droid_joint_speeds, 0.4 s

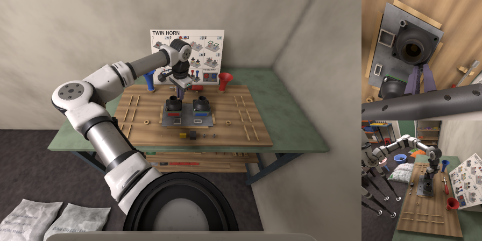R joints -51 99 88 100 81 90 3, 753 3 960, 0 0 -100, 79 61 0, 9. Torso joints 639. Base. Head 0 52. Camera 245 0 1423, 61 0 -79, 0 -100 0

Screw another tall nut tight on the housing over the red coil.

[0.01, -0.08, -0.06, -0.01, 0.06, 0.09, 2.17, 0.94, 0.002, 0.000, 0.000, 0.000, 0.00, 0.00]
